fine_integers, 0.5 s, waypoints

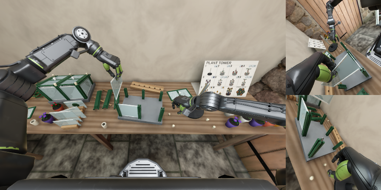R 420 -208 144, 1 0 -100, 87 49 1, 15, tips 15 25 124, 15 67 126, 6 44 74, -10 40 66, -21 39 59. L 526 149 317, -1 -7 -100, 14 99 -7, 0, tips 14 -39 124, 23 -53 125, 5 -52 125, -10 -43 56, -22 -42 51. Base. Head 0 49. Camera 102 -1 650, 66 0 -75, 0 -100 0
42021,-20800,14360,15866,27080,79,1491,1468,2545,12434,1530,6710,12551,628,4363,7416,-967,4048,6582,-2085,3940,5949,52614,14860,31712,-2144,-31307,1035,0,1410,-3936,12366,2283,-5275,12513,533,-5154,12539,-1005,-4320,5566,-2208,-4163,5052,0,0,0,-6,8511

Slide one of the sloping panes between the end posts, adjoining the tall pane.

42015,-20803,14366,15866,27081,85,1483,1459,2615,12499,1505,6752,12555,622,4328,7398,-971,4048,6587,-2059,3942,5959,52798,14788,31804,-2762,-31157,1347,0,1455,-5718,11669,2130,-4522,12167,535,-4263,12101,-1036,-4254,5592,-2175,-4164,5040,4,11,-1,-4,8512
